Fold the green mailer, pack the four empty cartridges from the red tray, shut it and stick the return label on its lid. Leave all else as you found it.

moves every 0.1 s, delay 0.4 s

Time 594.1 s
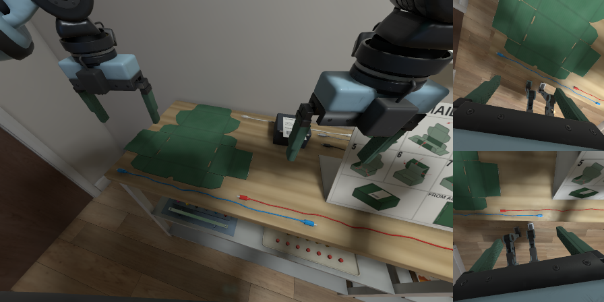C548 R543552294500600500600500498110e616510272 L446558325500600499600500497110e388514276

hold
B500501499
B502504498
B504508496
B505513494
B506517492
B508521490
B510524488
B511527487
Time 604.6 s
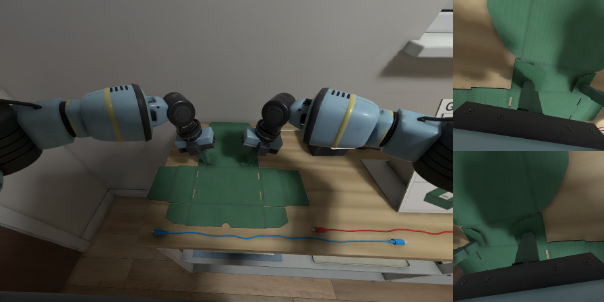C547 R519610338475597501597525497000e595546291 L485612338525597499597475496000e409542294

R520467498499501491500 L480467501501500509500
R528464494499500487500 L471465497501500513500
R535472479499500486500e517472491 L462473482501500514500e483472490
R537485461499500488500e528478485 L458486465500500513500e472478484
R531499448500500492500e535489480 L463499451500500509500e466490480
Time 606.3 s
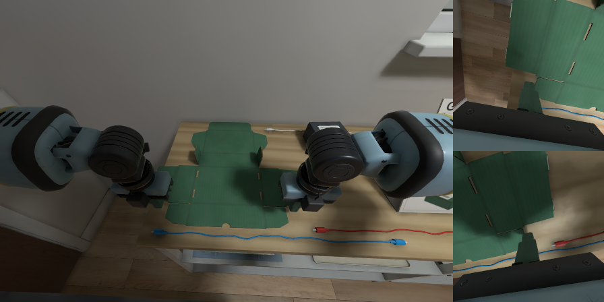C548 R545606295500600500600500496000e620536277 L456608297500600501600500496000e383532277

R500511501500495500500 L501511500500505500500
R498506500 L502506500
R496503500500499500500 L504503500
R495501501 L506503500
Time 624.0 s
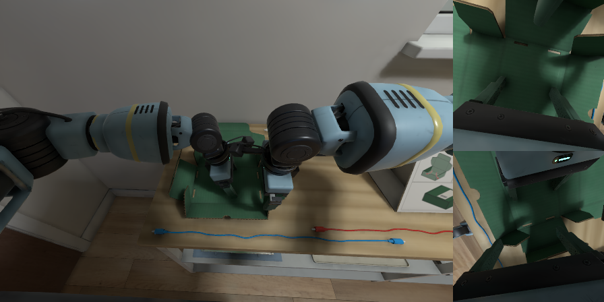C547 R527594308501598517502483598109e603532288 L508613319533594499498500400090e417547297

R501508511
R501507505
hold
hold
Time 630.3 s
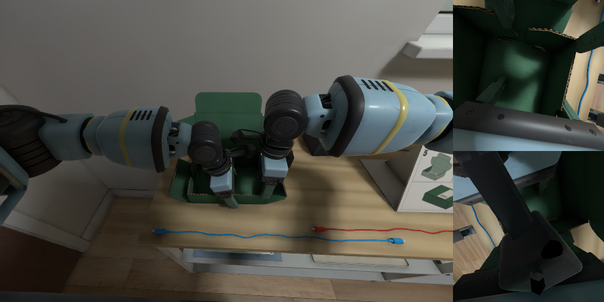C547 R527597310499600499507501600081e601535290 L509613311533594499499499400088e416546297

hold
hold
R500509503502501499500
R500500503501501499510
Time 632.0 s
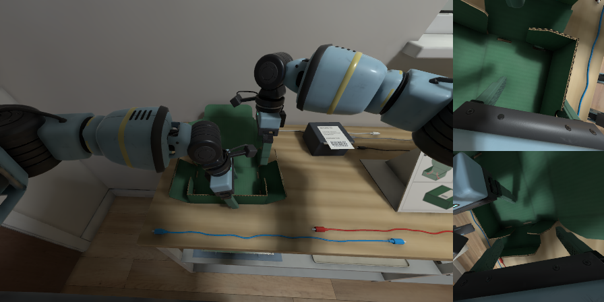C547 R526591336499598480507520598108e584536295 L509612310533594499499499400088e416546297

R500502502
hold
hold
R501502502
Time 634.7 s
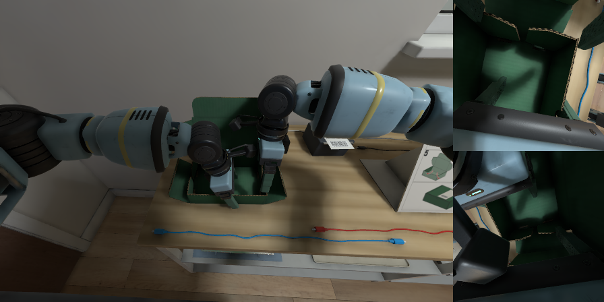C547 R526596313500599489507511599108e598535290 L509612310533594499499499400088e416546297

R501515501500500499500
hold
hold
hold
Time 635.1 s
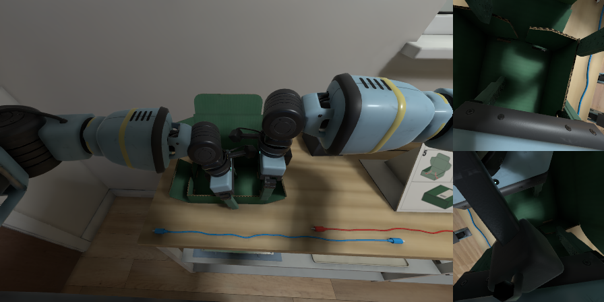C547 R526597313499600503507497600109e600533290 L509613311533594499499499400090e416546297

hold
R502509500491500500500
R503504498483500500500
R502506498
R502513497498501500500
R502518499506500499500
R502519502510500499500
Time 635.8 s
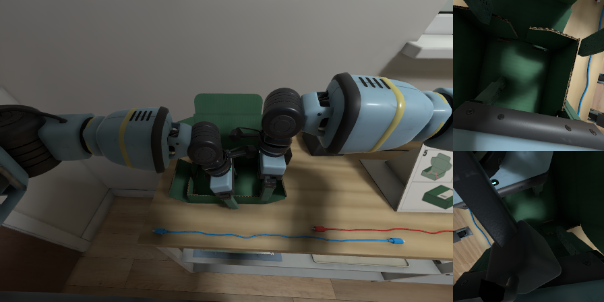C547 R526596312499600495506505600109e599534290 L509613311533594499499500400088e416546297

R502516503507500500500
hold
hold
hold
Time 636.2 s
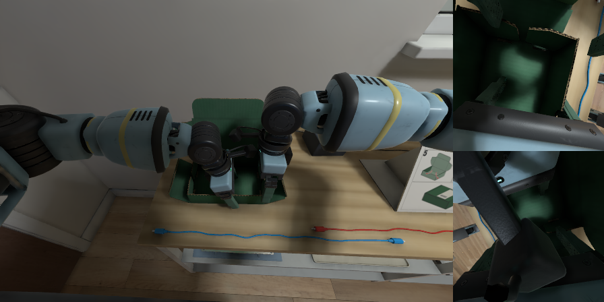C547 R526597310500600497506503600108e600534290 L509613311533594499499499400088e416546297

R502510505496501500492
R502510507496501500484
R502510508496501500500
R502509508497501500491
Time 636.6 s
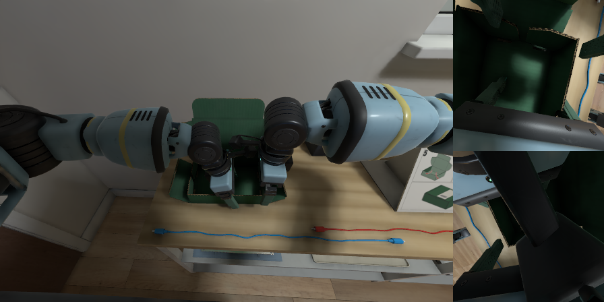C547 R526598310500600507506493600109e601534289 L509613311533594499499499400088e416546297

R502508509
R502508509
R502508508498502500500
hold
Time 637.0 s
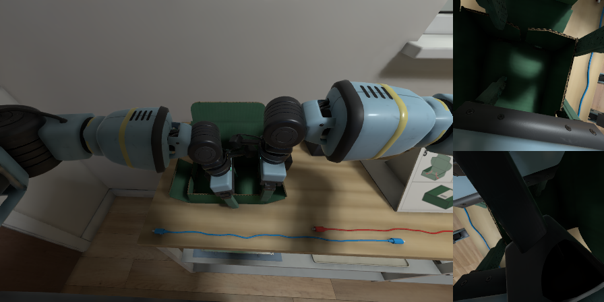C547 R526599312500600506507494600087e601534289 L509613311533594499499499400087e416546297

hold
L498496497498500501507
L497479496500500501500
R501508504498501500500 L497456499500500500496
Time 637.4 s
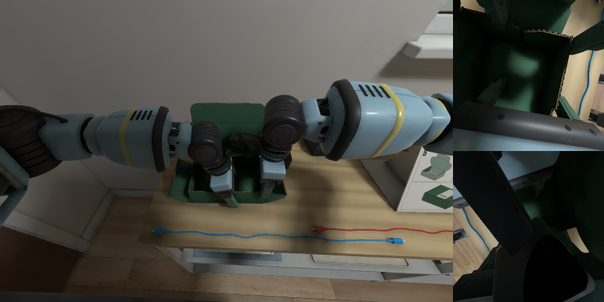C547 R526599313500600505507495600086e601535290 L509613311533594499499499400088e416546297

L491444500499499500483e489468496
L474453503496489502500e478468491
Re498500501 L456468507493478505489
L444479509492473507500
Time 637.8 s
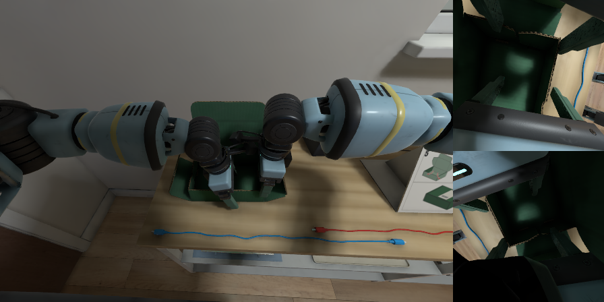C547 R526599313500600506508494600086e601534289 L508603309532595500499501400090e414541296

L442482509492472506494
L448487509492473502500
L457492509493473497497
L465496507494473493500e465502474
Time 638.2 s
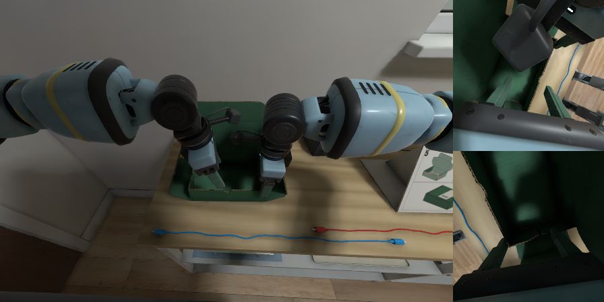C547 R526598313500600506508494600086e601533289 L491587311527596501526494404067e402530290

L472499506496474489497
L475500506496474487500
L475502506496474487500
L477503507497474487500
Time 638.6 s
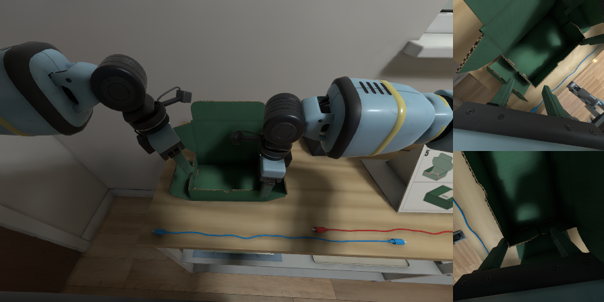C547 R526598313500600506508494600086e601533289 L473582314528596502557485420058e390530282

L480505509497475486497
L484510511497476484500
L487515513498477483500
L491520515499478481500e486514476
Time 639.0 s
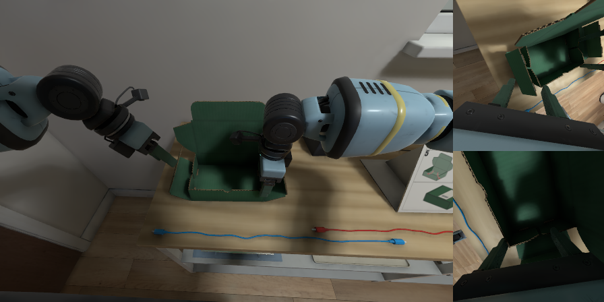C547 R526598313500600506508494600086e601533289 L461583316545589513581466452055e373535266

L495523516499479481500e490511482
L497521514499482483500
L499517512500486487500
L500510508500492493500
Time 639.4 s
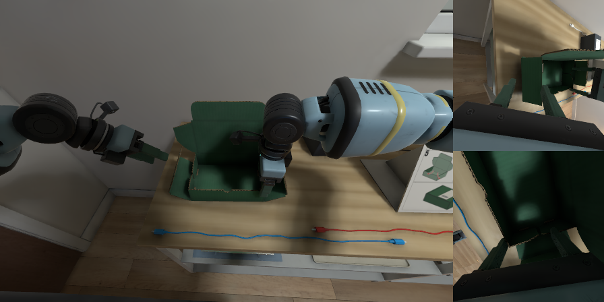C547 R526599313500600506508494600086e601533289 L455589321559576528581444483052e366541255

L500504503500497498500
hold
hold
hold
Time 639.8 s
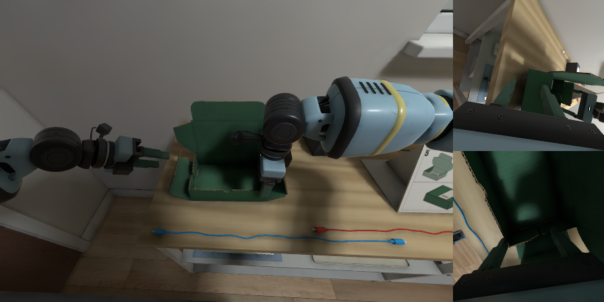C547 R526598313500600506508494600086e601533289 L454595326565565541571430498052e364544251

hold
hold
L501501501
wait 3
L509507505
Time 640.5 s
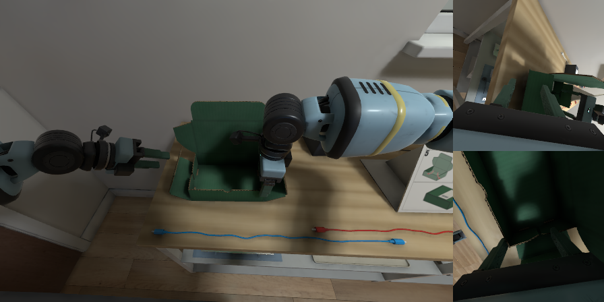C547 R526598313500600506508494600086e601533289 L454595326564564542571429499052e364545251

L518512507
L521513505
L520510502
L520504501
L521497500
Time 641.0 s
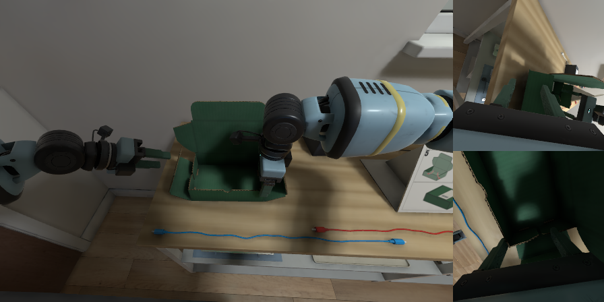C547 R526598313500600506508494600087e601533289 L457597327564564541571429499052e366546255

L518492500
L515490500
L514490501
L515492500
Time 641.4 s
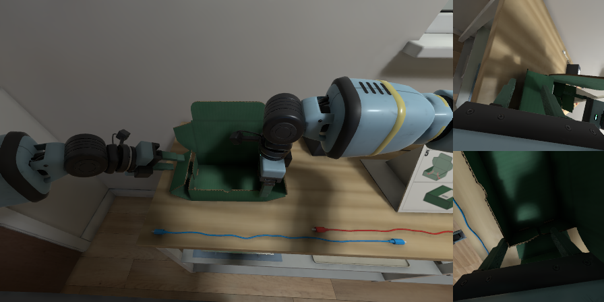C547 R526598313500600506508494600086e601533289 L466600328565564542571429499052e370548261

L516494500e508497511
L516497500500500501500
L514501500500500511500
L510505501500500522500
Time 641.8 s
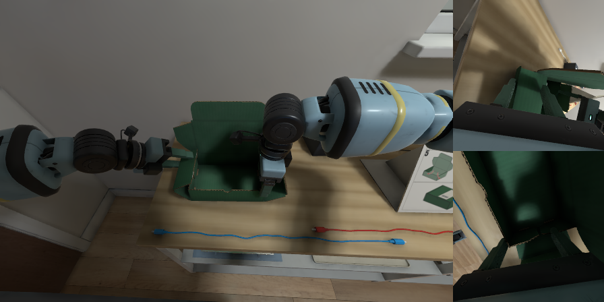C547 R526598313500600506508494600086e601533289 L472596328564564542571429499052e373547266

L507506501501500527500
L504507501501500529497e536479532
L502507501500500529497e541477531
L502506501500499528500e542478528
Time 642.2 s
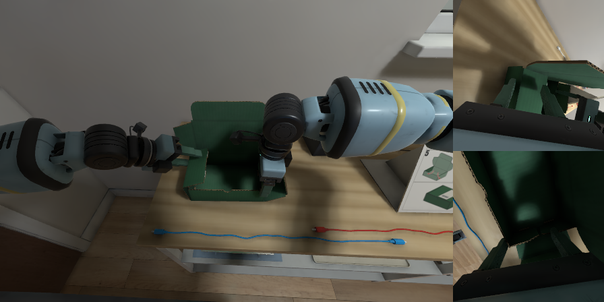C547 R526598313500600506508494600086e601533289 L478595328557571542578438499052e379545274

L501508501501499526500
L500510501501500522495
L498511501500500513500
L497512501499500505488
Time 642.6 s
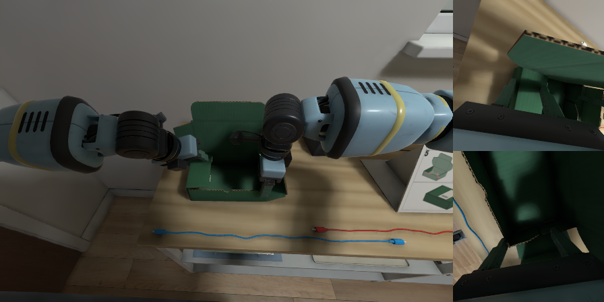C547 R526599313500600506508494600086e600533289 L480597328528586542595470499049e391538284

L495513501
L495513501501500500490
L493512503506500500490
L494511504511500499493
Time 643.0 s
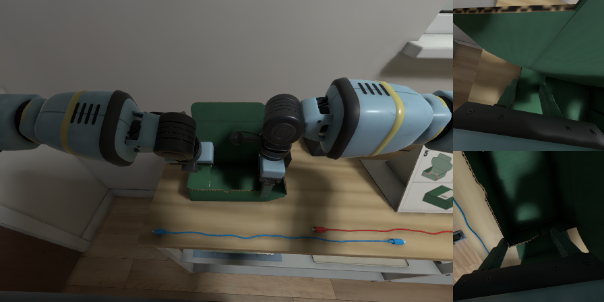C547 R526599313500600506508494600086e600533289 L480601328501590543600500499038e405535292

L493512507517500499500e495510498
L494514508521500500493e499515500
L495515506514499500500e502514501
L496517503505499500500
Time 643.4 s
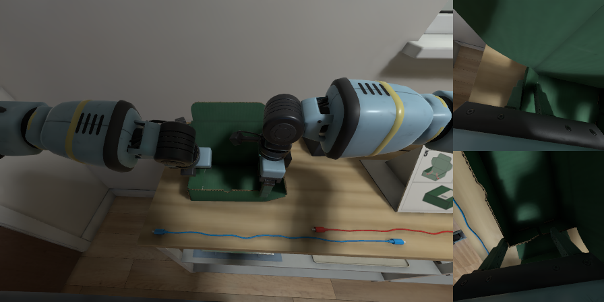C547 R526599314499600506508494600086e600533289 L478605328500588548600500499021e403538291

L496512502
L496510502499500502492
hold
hold
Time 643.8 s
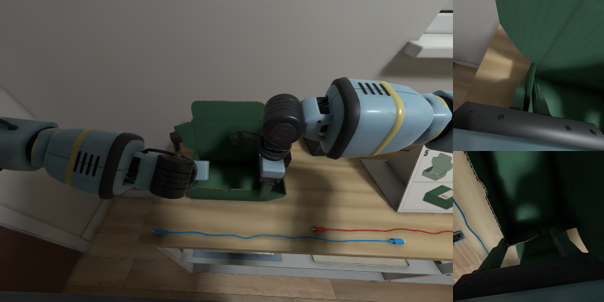C547 R526599313499600506508494599086e600533289 L477608330502575567600499499015e403541291

hold
L499513501500499500497
L499517502
L499520502
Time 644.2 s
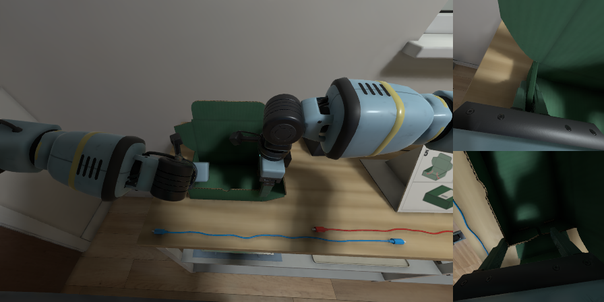C547 R526599314499600507508494599086e600533289 L476609330501574567600500499010e403541292

L499522502
L500522501
hold
L500519502501500500509
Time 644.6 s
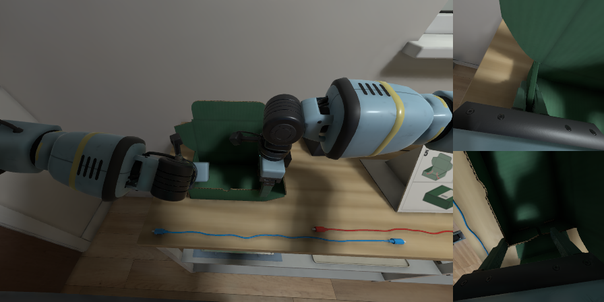C547 R526599314500600507508493599086e601533289 L476609330501574567600499499010e403542292

hold
hold
L500517502503500500510
hold
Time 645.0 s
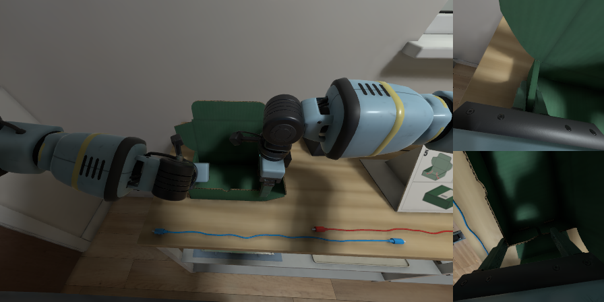C547 R526599314500600507508493599087e601533289 L476610330501575566600500499010e403543292

L499517503504500501500
hold
L499516503
L499516503504499501493
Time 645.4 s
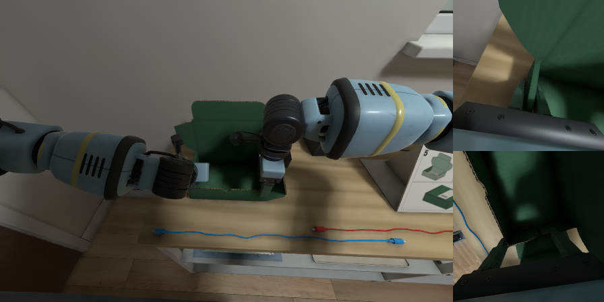C547 R526599314500600507508493599087e601533289 L476610330501576565600499499020e403543292

hold
hold
hold
hold
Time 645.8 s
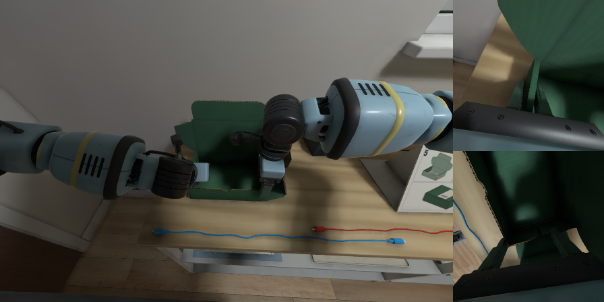C547 R526599314500600507508493599087e601533289 L477610330502577564600499499018e403543292

R502501501497500500504 L499510503504499502495
R503491502497501500493 L499506503
R506474506496508504500 L500504503505500500500
R507460509495516508485
R511465510495522511500 L500505501504500500497
R514480508496525513496e527499484
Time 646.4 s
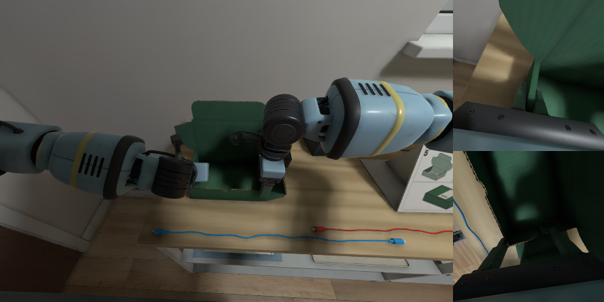C547 R526599313500600506507494600090e601533289 L476610330501577564600499499010e403542291

R516491506496527513500e530502481
R516495504496527513495
R516498504497527513500
R516500504497526513495
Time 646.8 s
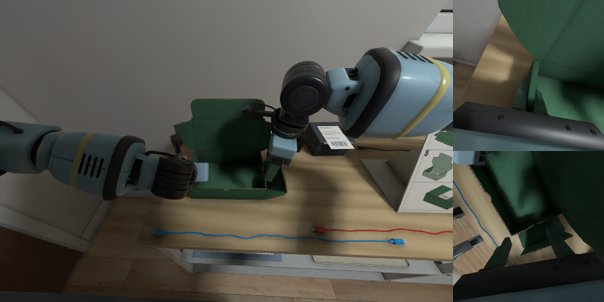C547 R529585316490600501528502596072e607530285 L476610330501576565600499499009e403542291

R517500504497526514500
R516501504497527514495
R515502505497527513500e522507475
R513504506498526513500e518506477
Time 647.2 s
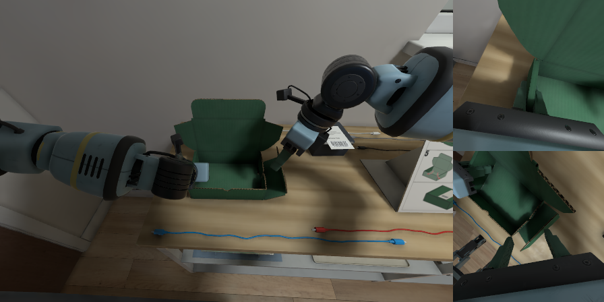C547 R537582318469595504565518574058e622533274 L476610330501576565600499499009e403542291

R512509508498525515500e519511475
R511514511499524517500e518515475
R508519514500522519500
R506522515501521519500
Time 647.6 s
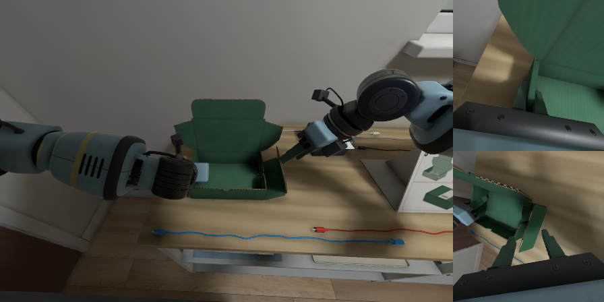C547 R543582320456589513582534547053e630537266 L476610330501576565600500499009e403543291

R504521514501518517500
R502517511501514513500
R501510507501508507500
hold
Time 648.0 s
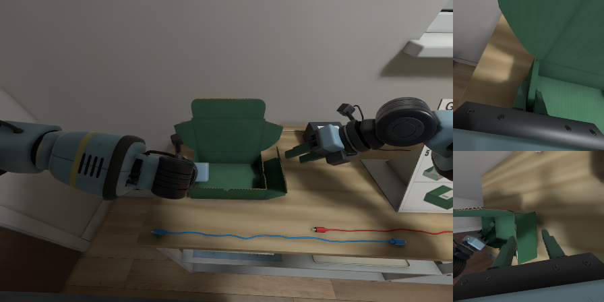C547 R548588325441574532580559512053e638544255 L476610330501576565600499499009e403542291

R500501500500501500500
hold
hold
R500500501
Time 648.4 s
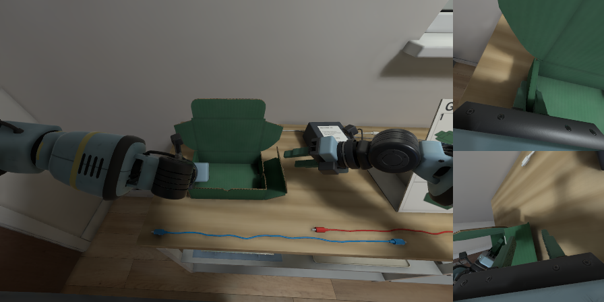C547 R549594329436564542571571500053e639547252 L476610330501576565600500499009e403542291

hold
R499499501
R499499500
hold
hold
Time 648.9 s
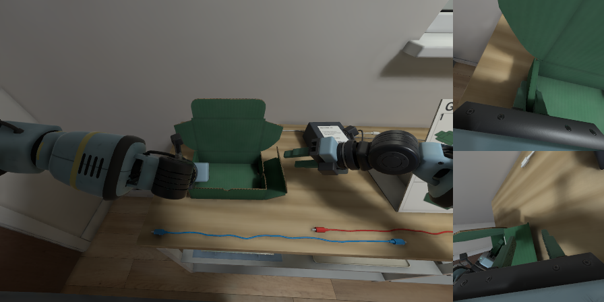C547 R549594329436564543571571499053e639547252 L476610330501576565600499499009e403542291

hold
R493510504
R485518507500499500500
R480517506
R480510503
